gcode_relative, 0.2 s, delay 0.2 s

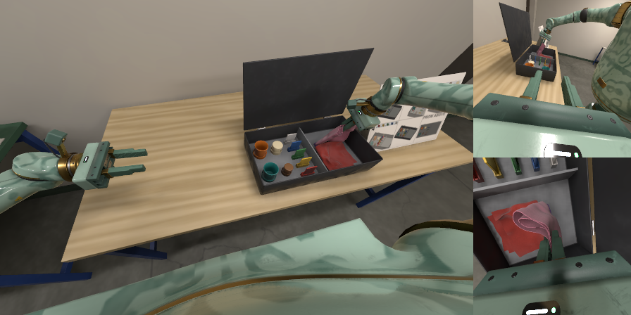R 483 -561 129, 25 14 -96, 97 -2 25, 3. L 403 169 265, -3 -99 -11, -100 2 1, 40. Base. Head -14 55. Camera 122 -17 604, 56 -14 -82, -24 -97 0

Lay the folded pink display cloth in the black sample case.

T1 G91 G1 X-10.3 Y0.4 Z-8.6 A0.0 B0.0 C0.0 S0.0
